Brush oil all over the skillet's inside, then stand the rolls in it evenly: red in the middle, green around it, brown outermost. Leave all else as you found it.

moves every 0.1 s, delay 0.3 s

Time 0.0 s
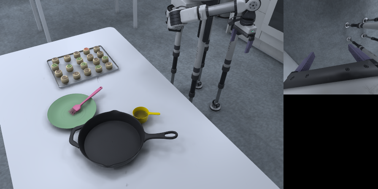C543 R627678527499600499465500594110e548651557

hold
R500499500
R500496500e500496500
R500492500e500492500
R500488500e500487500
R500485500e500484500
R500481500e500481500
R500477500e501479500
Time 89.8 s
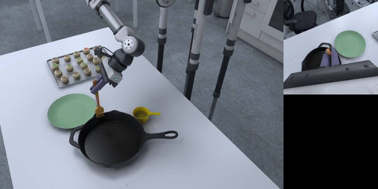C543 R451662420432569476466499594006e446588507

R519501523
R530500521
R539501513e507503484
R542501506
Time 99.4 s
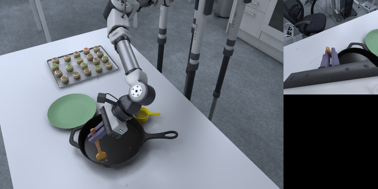C543 R455668371427563474466499594007e475602470

R468499535
R475500540
R483500544e475486532
R491500546e478486532
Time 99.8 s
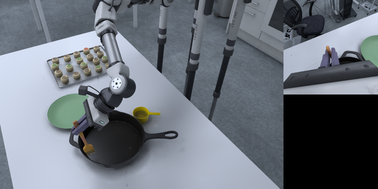C543 R440668380428564473465500594006e464599479

R497500547501501502500
R506501547e485488528
R513501546e484497528
R520501542e487500523
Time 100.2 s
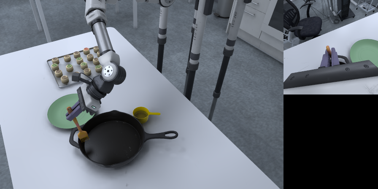C543 R433668397427563472465501594006e454592493

R525501537
R531501532
R535501528
R538501523
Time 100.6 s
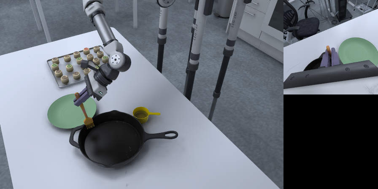C543 R438668414427562472465502594006e447590504

R540501517501500500500
R542501510
R544502505
R544502500
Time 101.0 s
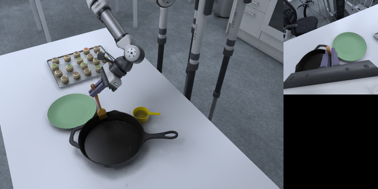C543 R451668426426562473466501594006e447587506

R544503495
R543502490e521504469
R543502485
R541502479
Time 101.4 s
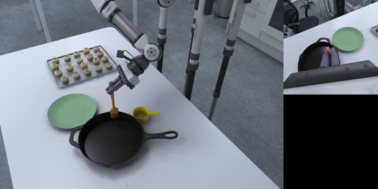C543 R468668428425560472466501594007e452588497

R538502475
R535502469
R531502464
R525502459
